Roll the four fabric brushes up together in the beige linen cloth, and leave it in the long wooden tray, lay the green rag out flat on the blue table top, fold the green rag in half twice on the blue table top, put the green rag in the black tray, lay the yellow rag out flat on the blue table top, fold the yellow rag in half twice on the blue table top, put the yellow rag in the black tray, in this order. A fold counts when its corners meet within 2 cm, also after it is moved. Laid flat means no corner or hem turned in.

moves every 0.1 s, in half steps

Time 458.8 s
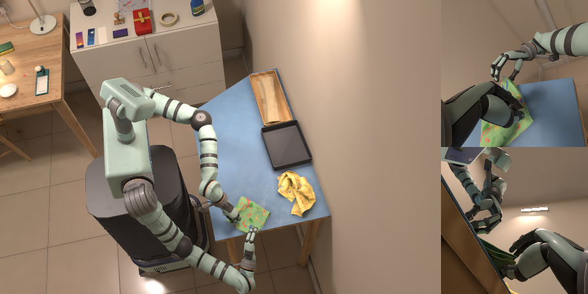C559 R501898386533525591502403525027t513520604i518559606m503559606e426897373 L478900401500600500415500553000t513466603i518455605m503455604e451838486

Rt500503500i500496500m500496500
R497494503t500505500i500494500m500494500
Rt500505500i500494500m500494500
R496496505t500505500i500494500m500494500
R496498505t500504500i500494500m500494500
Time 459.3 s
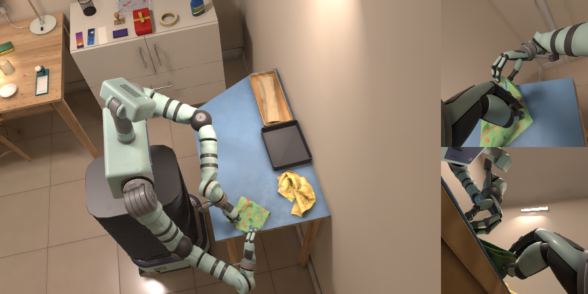C559 R501897386533525591502403525015t513525604i518553606m503553606e425897373 L478900401500600500415500553000t513466603i518455605m503455604e451838486

Rt500504500i500494500m500494500
R497500501t500504500i500494499m500494499
R497502501t500504500i500493499m500493499
R498502499t500505500i500494500m500494500
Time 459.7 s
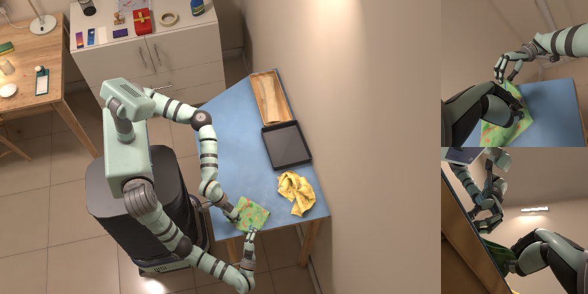C559 R500898386533525591502403525004t513529605i518546605m503545605e425897373 L478900401500600500415500553000t513466603i518455605m503455604e451838486

R498500499t500505500m500495500
R497498501t500506500i500494499m500494500
R497498501t500507499i500493498
Rt500509497m501496498
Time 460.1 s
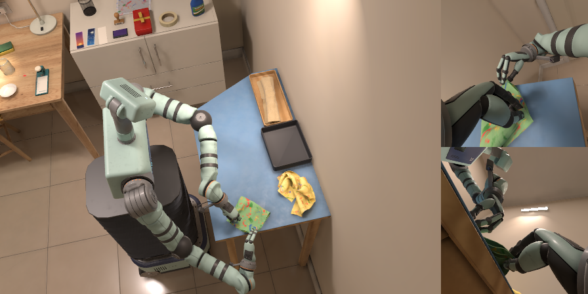C559 R500899386533525591502403525002t513528606i519544606m502542607e426897373 L478900401500600500415500553000t513466603i518455605m503455604e451838486

Rt501515495i498490496m501494496
Rt501517495i498489496m501493496
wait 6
R497496503
hold
